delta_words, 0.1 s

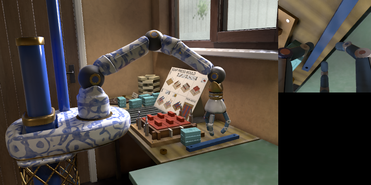R 324 415 1025, -1 100 0, 44 0 -90, 53, tips 0 -35 147, 30 18 147, -30 17 147. Base. Camera 468, -1 21 98, 100 4 0

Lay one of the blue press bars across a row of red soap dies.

R right 2 down 16 near 1 cw 1 close 1t500500500i500500500m500500501 B500500500
